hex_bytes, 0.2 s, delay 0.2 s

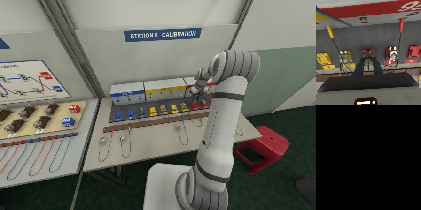R 294 570 599, 0 100 0, 98 0 18, 25. Base. Head 5 46. Camera 637, 0 72 69, 100 0 0

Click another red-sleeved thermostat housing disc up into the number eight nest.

807801803800800800E0A800800800800800
